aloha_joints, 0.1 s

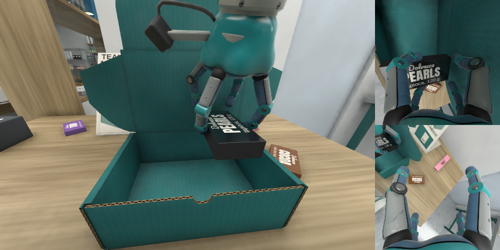R joints 16 87 43 144 -77 93 -40, 317 -337 324, 66 18 -73, 20 -98 -5, 126, tips 0 -73 123, 72 0 123, 0 72 123, -72 0 123. L joints 106 13 -78 101 -100 90 158, 368 -74 144, 36 2 -93, 62 74 25, 75, tips 0 43 123, 46 0 123, 0 -46 123, -43 0 123. Torso joints 366. Base. Head -4 24. Camera 170 -7 211, 91 -7 -41, -7 -100 0
[1.845, 0.235, -1.366, 1.765, -1.748, 1.565, 2.750, 0.60, 0.000, 0.043, 0.123, 0.046, 0.000, 0.123, 0.000, -0.046, 0.123, -0.043, 0.000, 0.123, 0.271, 1.524, 0.750, 2.510, -1.348, 1.624, -0.694, 1.00, 0.000, -0.073, 0.123, 0.072, 0.000, 0.123, 0.000, 0.072, 0.123, -0.072, 0.000, 0.123, 0.366, 0.000, 0.000, 0.000, -0.073, 0.420]

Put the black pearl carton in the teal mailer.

[1.834, 0.226, -1.379, 1.766, -1.761, 1.560, 2.767, 0.48, 0.000, 0.043, 0.123, 0.014, 0.000, 0.115, 0.000, -0.015, 0.115, -0.043, 0.000, 0.123, 0.270, 1.524, 0.749, 2.510, -1.348, 1.624, -0.694, 1.00, 0.000, -0.073, 0.123, 0.072, 0.000, 0.123, 0.000, 0.072, 0.123, -0.072, 0.000, 0.123, 0.366, 0.000, 0.000, 0.000, -0.074, 0.420]
